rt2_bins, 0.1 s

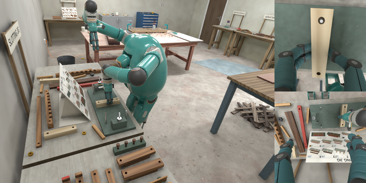R 372 5 400, 0 0 -100, 0 100 0, 126, tips 0 -75 146, 12 74 147, -12 74 147. L 330 194 57, 0 3 -100, -1 -100 -3, 31, tips 0 23 145, 12 -24 146, -12 -24 147. Base. Camera 602 1140 721, -40 -76 -51, -90 42 8

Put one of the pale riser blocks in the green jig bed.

0 128 128 128 128 128 128 0 128 128 128 128 128 128 128 128 128 128 128 126 128 128 128 223 128 128 128 128 128 128 128 128 128 128 128 128
